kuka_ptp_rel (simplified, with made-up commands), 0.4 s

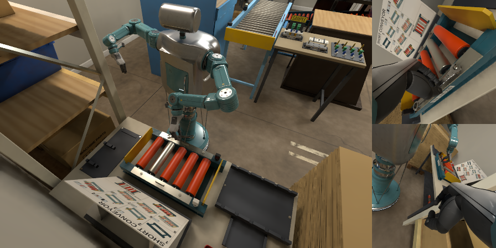R joints 102 109 -96 125 120 -70 -61, 288 -380 196, 0 0 -100, 31 95 0, 9, tips 17 30 106, 18 64 107, 7 44 75. L joints 100 48 -114 128 48 -95 98, 425 267 109, -16 27 -95, -94 -33 6, 9, tips 16 -35 124, 21 -59 126, 4 -58 125. Torso joints 306. Base. Camera 889 685 941, -51 -40 -76, -63 78 1

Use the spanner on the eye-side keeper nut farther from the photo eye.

R: PTP_REL {A1 -0.01, A2 -0.03, A3 -0.02, A4 -0.06, A5 0.01, A6 0.00, A7 -0.04}
R: GRIP(8.5)
L: PTP_REL {A1 0.49, A2 2.19, A3 -0.59, A4 0.29, A5 -2.39, A6 4.32, A7 -5.98}
L: GRIP(0.0)
